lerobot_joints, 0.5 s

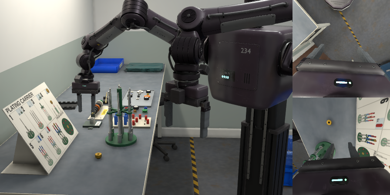R joints 122 15 115 93 59 26 -58, 386 -572 189, 7 4 -100, 64 -77 2, 45. L joints 129 17 -118 90 -75 37 158, 506 77 315, 0 0 -100, 0 100 0, 110. Torso joints 734. Base. Camera 1198 642 659, -67 -69 -28, -72 70 -1
{"right_j1.pos": 121.7, "right_j2.pos": 14.6, "right_j3.pos": 114.6, "right_j4.pos": 92.8, "right_j5.pos": 59.2, "right_j6.pos": 25.5, "right_j7.pos": -57.8, "right_grip.pos": 41, "left_j1.pos": 129.0, "left_j2.pos": 17.1, "left_j3.pos": -118.1, "left_j4.pos": 90.0, "left_j5.pos": -75.3, "left_j6.pos": 36.9, "left_j7.pos": 158.5, "left_grip.pos": 100, "t1.pos": 734.2, "forward.pos": 0.0, "left.pos": 0.0, "turn_left.pos": 0.0}

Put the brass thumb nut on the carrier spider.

{"right_j1.pos": 110.2, "right_j2.pos": 3.8, "right_j3.pos": 126.2, "right_j4.pos": 98.4, "right_j5.pos": 51.0, "right_j6.pos": 14.2, "right_j7.pos": -61.3, "right_grip.pos": 41, "left_j1.pos": 129.0, "left_j2.pos": 17.0, "left_j3.pos": -118.1, "left_j4.pos": 90.0, "left_j5.pos": -75.3, "left_j6.pos": 36.9, "left_j7.pos": 158.5, "left_grip.pos": 100, "t1.pos": 733.9, "forward.pos": 0.0, "left.pos": 0.0, "turn_left.pos": 0.0}
